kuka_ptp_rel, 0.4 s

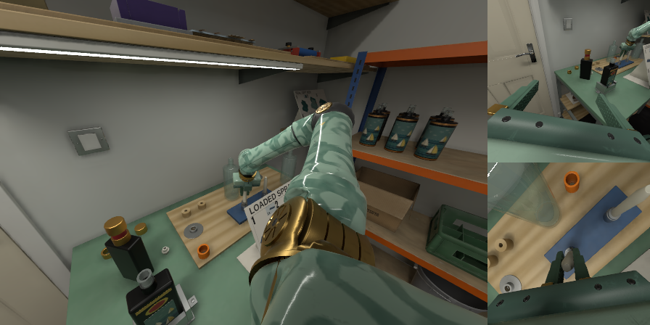R joints 37 114 -65 107 94 -50 84, 298 -654 123, 18 -29 -94, -88 -48 -2, 17. L joints 2 47 20 131 -94 70 -71, 415 231 287, 48 -85 -22, -87 -42 -25, 110. Torso joints 312. Base. Head -71 27. Camera 106 -87 578, 29 -84 -45, -94 -33 0

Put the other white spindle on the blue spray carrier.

R: PTP_REL {A1 -0.49, A2 -1.35, A3 -1.01, A4 -0.66, A5 -2.12, A6 1.38, A7 0.91}
R: GRIP(9.3)
L: PTP_REL {A1 0.04, A2 0.01, A3 -0.06, A4 0.01, A5 -0.04, A6 -0.02, A7 0.06}
